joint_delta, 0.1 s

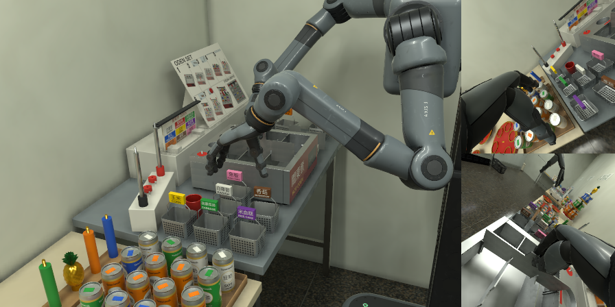R joints 80 48 -114 83 -17 30 83, 526 -19 192, 0 9 -100, -1 100 9, 0, tips 16 40 123, 24 53 125, 6 53 124, -14 42 57. L joints -17 22 25 136 37 -88 -4, 397 428 288, 0 0 -100, -100 0 0, 96, tips 17 13 122, 29 -106 123, 6 -107 125, -18 -107 121. Torso joints 786. Base. Camera 3 1278 741, 40 -82 -40, -91 -42 -5

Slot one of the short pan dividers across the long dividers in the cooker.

R473485506477502495480500t505529486i499483492m500487493r500499500 L499499501501500500500500t500500500i500500500m500500500r500500500 B500500500
